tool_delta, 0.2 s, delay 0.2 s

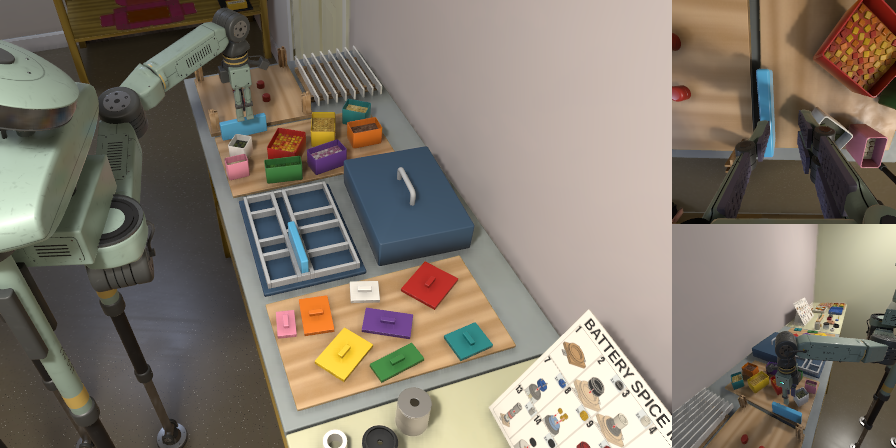R -260 971 1425, 1 100 -1, 34 -1 -94, 32. Base. Camera 1082, 0 70 71, 100 1 0

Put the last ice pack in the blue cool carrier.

R502473507501500498500
